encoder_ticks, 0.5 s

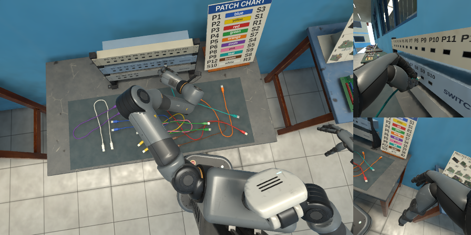R joints -53 50 52 138 97 -69 -4, 310 -420 224, -7 29 -95, 98 18 -2, 96, tips 17 -13 122, 29 106 123, 6 107 125, -18 107 121. L joints 102 65 -139 123 31 -95 -167, 578 350 209, 67 29 -69, 0 -92 -39, 3, tips 19 -36 123, 24 -53 123, 6 -57 125, -14 -43 56. Torso joints 679. Base. Camera 126 240 1196, 21 3 -98, 12 -99 0
1450,2621,2645,3619,3149,1258,2007,96,17,-13,122,29,106,123,6,107,125,-18,107,121,3211,2789,464,3444,2404,970,147,3,19,-36,123,24,-53,123,6,-57,125,-14,-43,56,679,0,0,2048

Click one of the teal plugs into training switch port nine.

1450,2621,2645,3619,3149,1258,2006,96,17,-13,122,29,106,124,6,107,125,-18,107,121,3198,2767,432,3428,2337,952,165,0,17,-47,120,24,-52,123,6,-46,120,-13,-42,56,679,0,0,2048
